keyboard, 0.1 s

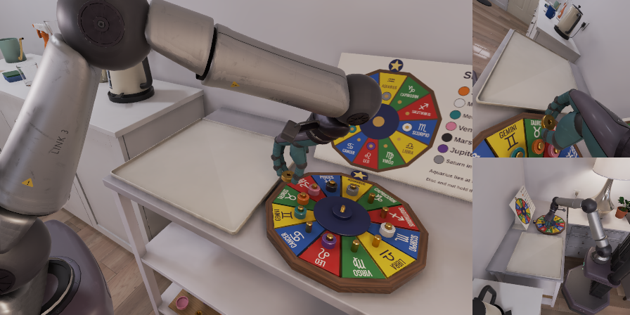R 106 371 495, 0 100 0, -52 0 85, 26, tips 15 25 125, 24 65 126, 6 66 125, -10 42 57, -22 41 52. Base. Camera 462, -1 55 84, 100 3 0

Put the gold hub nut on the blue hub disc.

> d21 f1 s13 q4 x15
